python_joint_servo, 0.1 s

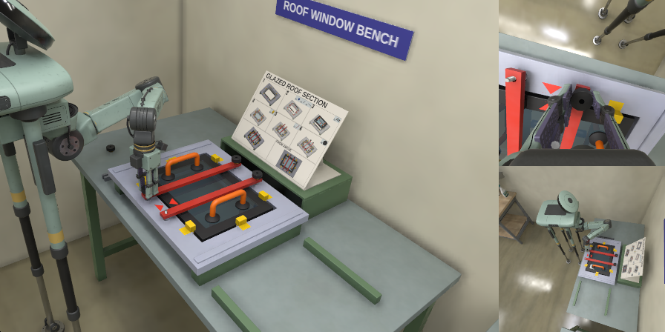R joints -3 102 67 133 -115 -98 39, 353 -288 130, 0 0 -100, -12 99 0, 33. Torso joints 604. Base. Camera -286 -1256 953, 64 55 -53, 69 -72 8
arm.servo_j([-0.058, 1.773, 1.161, 2.326, -2.001, -1.717, 0.675])
arm.gripper.move(0.033)
torso.move(0.604)
base.move(0.000, 0.000, 0.000)

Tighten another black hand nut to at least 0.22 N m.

arm.servo_j([-0.058, 1.771, 1.163, 2.324, -1.999, -1.718, 1.161])
arm.gripper.move(0.025)
